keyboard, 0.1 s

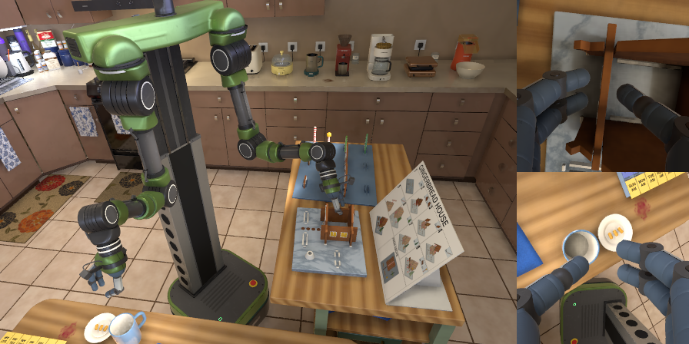R -491 784 573, -44 90 -9, -80 -34 49, 23, tips 0 -21 145, 12 20 147, -12 20 147. L 261 853 948, 34 94 1, -13 6 -99, 23, tips 0 21 145, 12 -19 147, -12 -20 147. Base. Camera 942, -3 57 82, 100 6 0

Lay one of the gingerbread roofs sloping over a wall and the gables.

L> r7 w9 l1 z11 thumb 0 8 0 index 0 -9 0 middle 0 -8 0
